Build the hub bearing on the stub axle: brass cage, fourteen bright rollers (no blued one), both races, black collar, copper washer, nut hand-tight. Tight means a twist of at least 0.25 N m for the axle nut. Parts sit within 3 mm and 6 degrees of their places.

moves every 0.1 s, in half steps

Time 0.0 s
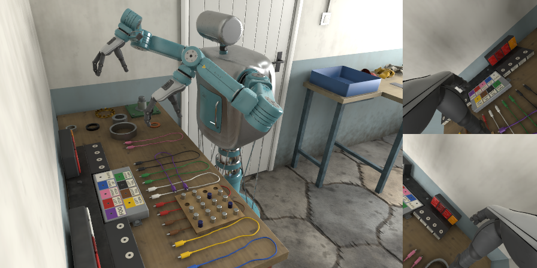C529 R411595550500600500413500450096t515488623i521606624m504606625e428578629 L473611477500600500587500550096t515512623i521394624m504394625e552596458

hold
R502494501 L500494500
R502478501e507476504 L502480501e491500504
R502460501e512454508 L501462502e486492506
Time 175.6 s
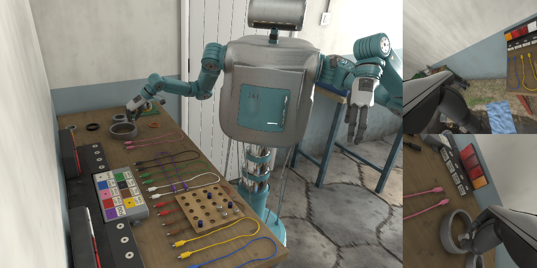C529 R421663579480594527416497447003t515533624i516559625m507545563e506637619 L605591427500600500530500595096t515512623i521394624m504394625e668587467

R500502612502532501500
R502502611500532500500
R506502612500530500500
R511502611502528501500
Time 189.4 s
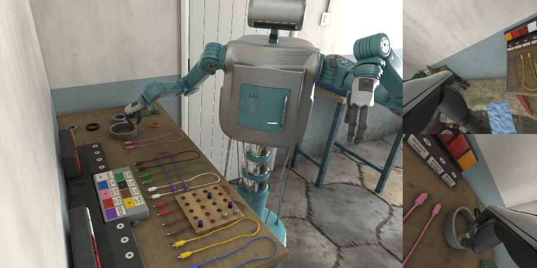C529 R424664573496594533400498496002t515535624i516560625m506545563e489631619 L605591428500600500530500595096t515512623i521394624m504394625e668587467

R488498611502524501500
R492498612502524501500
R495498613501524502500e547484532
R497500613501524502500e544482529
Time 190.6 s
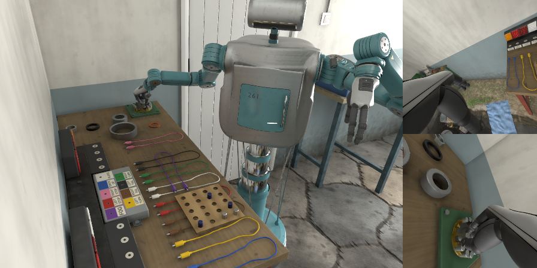C529 R425666633511594533408497539002t515535624i516560625m506545563e512626630 L605591428500600500530500595096t515512623i521394624m504394625e668587467

hold
hold
hold
hold
R500508500
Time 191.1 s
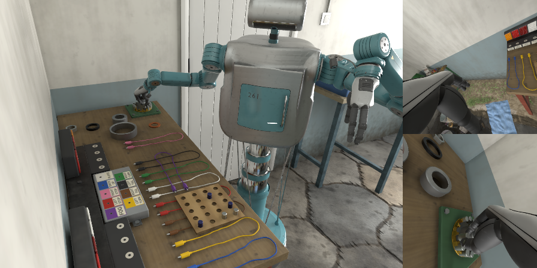C529 R425667633511594533408497539002t515535624i516560625m506545563e512627629 L605591428500600500530500595096t515512623i521394624m504394625e668587467

R500516500
R502518501
R501512502
R499506504
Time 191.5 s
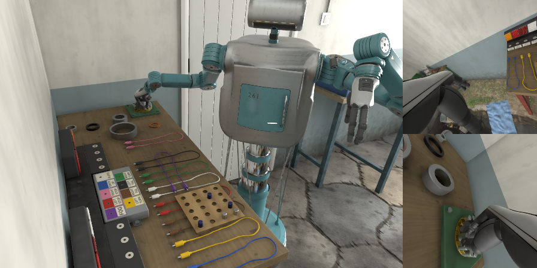C529 R425670633511594533408497539002t515535624i516560625m506545563e513628629 L605591427500600500530500595096t515512623i521394624m504394625e668587467

R497504503
hold
R500502500
R500504500
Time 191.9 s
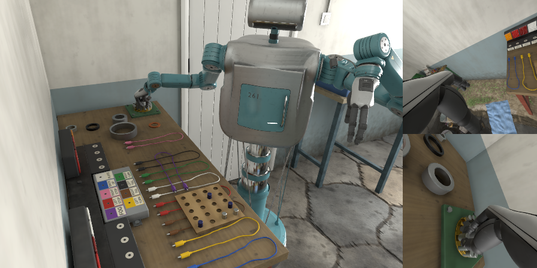C529 R425670634511594533408497539003t515535624i516560625m506545563e513628629 L605591427500600500530500595096t515512623i521394624m504394625e668587467

R501506498
hold
hold
hold
Rt501506498i501494498
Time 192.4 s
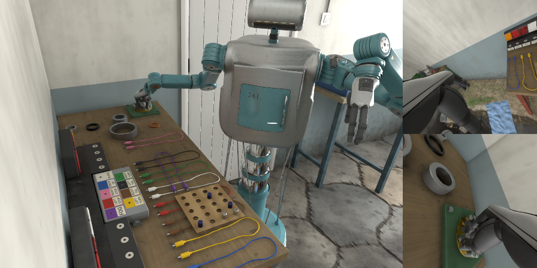C529 R425671634511594533408497539003t515535624i516560625m506545563e513628628 L605591428500600500530500595096t515512623i521394624m504394625e668587467

Rt499500500i500499500
Rt500499500i500501500
Rt500499500i500502500
Rt500499500
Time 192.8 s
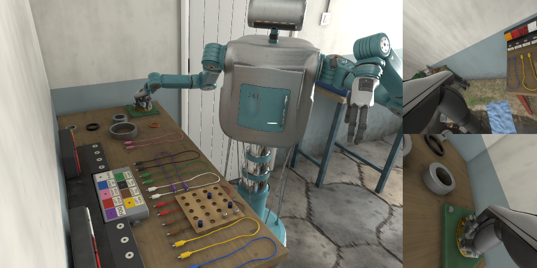C529 R425671634511594533408497539005t515533624i516562625m506545563e513628628 L605591428500600500530500595096t515512623i521394624m504394625e668587467

Ri500501500
hold
hold
R500494500t500498500i500501500
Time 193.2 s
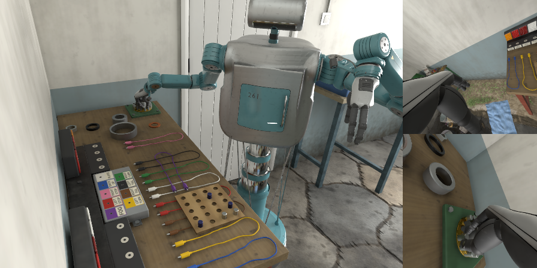C529 R425671634511594533408497539006t515532624i516563625m506545563e513628628 L605591428500600500530500595096t515512623i521394624m504394625e668587467

R500484500
R498478485500496500500t501496500i500502500m500500503
R494482461500492500500m500500505
R494488434500486500500t500497500i499502500m500497506
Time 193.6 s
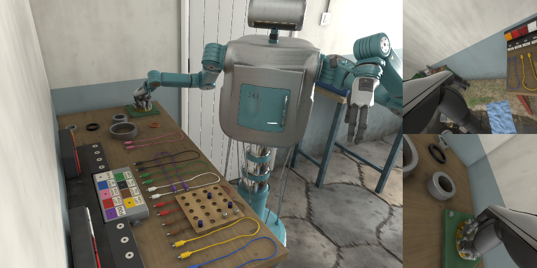C529 R424667628509594533406497535011t515529624i516565625m506544566e512628629 L605591428500600500530500595096t515512623i521394624m504394625e668587467

R493492407500478500500m500499506
R493494390499474498500m500501504e472510488
R495496384499472498500m500501504e464510486
R497498383498472499500e463512483
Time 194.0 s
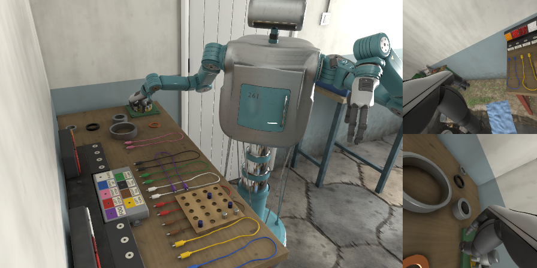C529 R423666608504594534402498519012t515527624i515566625m507544571e506630626 L605591428500600500530500595096t515512623i521394624m504394625e668587467

R502500382498472499500m500500502e462514479
R506500383499472498500m500500502
R508500384499472498500
R511500385498470499500
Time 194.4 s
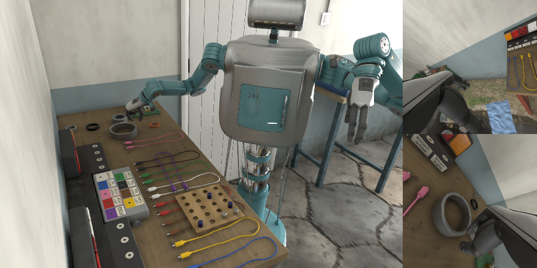C529 R423666580497594534400499496012t515527624i515566625m507543574e497633621 L605591428500600500530500595096t515512623i521394624m504394625e668587467

R515500386498470499500
R517500386497470497500e454510464
R521500388497470497500e451508461
R525500387498470499500e454510456
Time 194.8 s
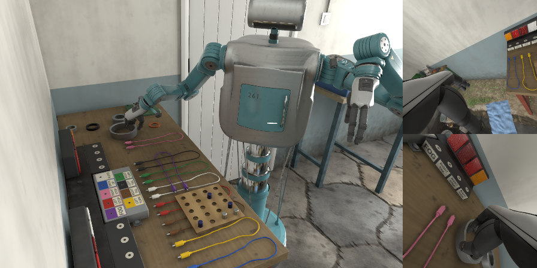C529 R427666559492595531403499476012t515527624i515566625m507543574e487636613 L605591428500600500530500595096t515512623i521394624m504394625e668587467

R529502388498470499500e458512451
R533502389497468497500e461510447
R536502392497468497500
R540500393498468499500
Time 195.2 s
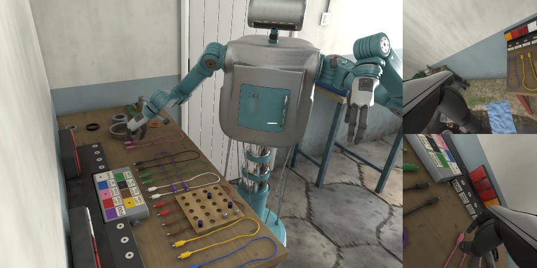C529 R434666532485595527412500452012t515527624i515566625m507543574e479638601 L605591428500600500530500595096t515512623i521394624m504394625e668587467

R545500392498470499500
R550500396497470497500
R551502398497468497500
R555502399498468499500
